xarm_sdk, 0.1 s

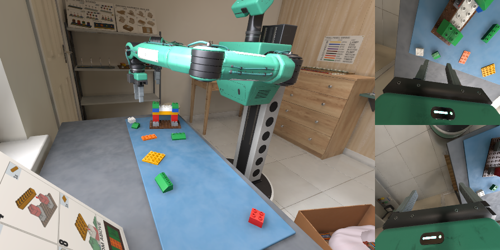R 464 -320 192, 0 -1 -100, 18 98 -1, 110. L 625 -63 157, -1 1 -100, -18 98 1, 44. Base. Camera 776 788 401, -40 -82 -40, -91 42 6
right.set_servo_cartesian([463.6, -320.0, 191.7, -179.2, 0.1, 169.4])
right.set_gripper_position(850)
left.set_servo_cartesian([624.6, -63.0, 157.0, 179.6, -0.3, -169.7])
left.set_gripper_position(343)
base.move(0.0, 0.0, 0.0)

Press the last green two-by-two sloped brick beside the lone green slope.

right.set_servo_cartesian([463.5, -320.0, 192.0, -179.1, 0.2, 169.4])
left.set_servo_cartesian([637.1, -61.8, 153.0, 179.4, 0.2, -152.2])
base.move(0.1, 0.0, 0.0)
